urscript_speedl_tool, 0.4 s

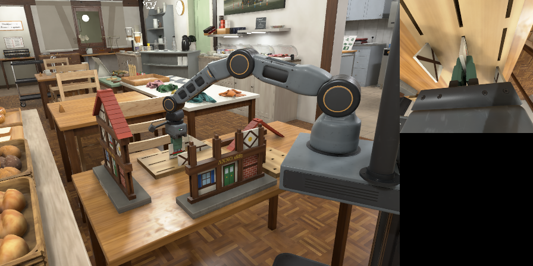R -117 450 1122, -1 100 0, -54 0 84, 5. Base. Camera 521, -1 33 94, 100 4 0

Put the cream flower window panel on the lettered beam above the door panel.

speedl(in_tool([-0.002, -0.081, -0.169, 0.00, 0.00, 0.00]), a=5)
rq_move(254)
set_base([0.000, 0.000, 0.000])
